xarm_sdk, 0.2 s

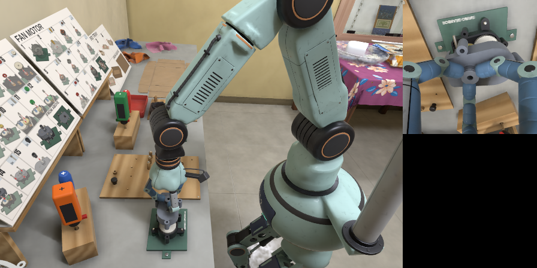R 384 89 105, 0 1 -100, 64 77 1, 16, tips 0 -17 132, 15 7 132, -13 7 132. Base. Camera 357 527 671, -9 -80 -60, -100 5 8
arm.set_servo_cartesian([384.2, 88.6, 105.0, 179.6, -0.1, 140.1])
arm.set_gripper_position(96)
arm.move_thumb(0.0, -16.6, 132.0)
arm.move_index(14.6, 7.4, 132.2)
arm.move_middle(-13.5, 6.8, 132.0)
base.move(0.0, 0.0, 0.0)

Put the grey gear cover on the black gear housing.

arm.set_servo_cartesian([384.5, 88.7, 88.2, 179.6, 0.0, 140.1])
arm.set_gripper_position(6)
arm.move_thumb(0.0, -11.9, 129.2)
arm.move_index(7.4, 2.7, 127.2)
arm.move_middle(-7.4, 3.9, 128.0)
base.move(-0.1, 0.0, 0.0)
